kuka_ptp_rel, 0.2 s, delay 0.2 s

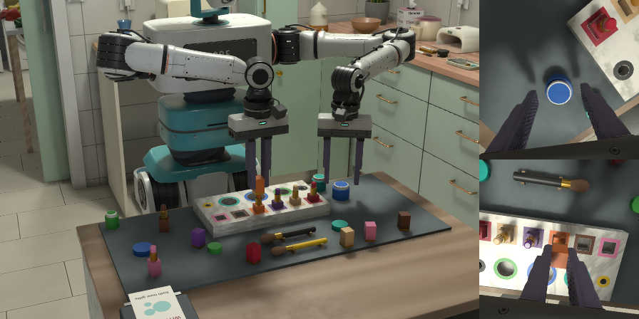R joints 107 15 -104 93 -74 80 -105, 443 -25 111, 0 0 -100, -1 -100 0, 21. L joints 95 53 -99 116 91 -85 32, 407 221 62, 0 0 -100, -51 -86 0, 63. Torso joints 307. Base. Camera 1631 -549 698, -86 35 -38, 38 93 -1

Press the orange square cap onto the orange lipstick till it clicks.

R: PTP_REL {A1 -1.53, A2 -0.24, A3 -0.97, A4 0.11, A5 -1.52, A6 -1.42, A7 0.41}
R: GRIP(8.7)
L: PTP_REL {A1 -0.82, A2 0.08, A3 -0.37, A4 0.09, A5 -0.91, A6 0.72, A7 0.10}
